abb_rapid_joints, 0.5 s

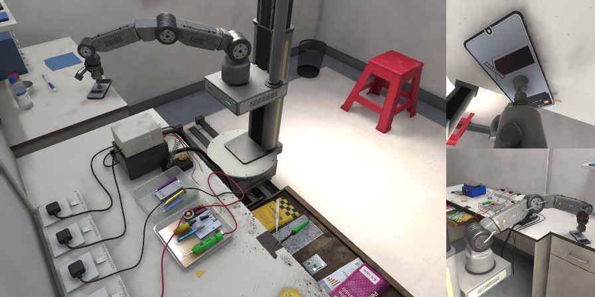R joints 16 63 -19 46 18 74 -72, 657 -262 51, 0 0 -100, 67 -74 0, 0. Torso joints 364. Base. Camera 933 1158 863, -42 -61 -67, -82 57 -1
MoveAbsJ [16.0,62.6,-19.3,45.8,17.7,73.6,-72.4], vmax, fine, tool0;
g_MoveTo 0.0;
Set_torso [363.7];
Set_base [0.0,0.0,0.0];

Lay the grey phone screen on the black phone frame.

MoveAbsJ [16.0,63.0,-19.2,46.1,17.7,73.0,-72.4], vmax, fine, tool0;
g_MoveTo 40.0;
Set_base [0.0,0.2,0.0];
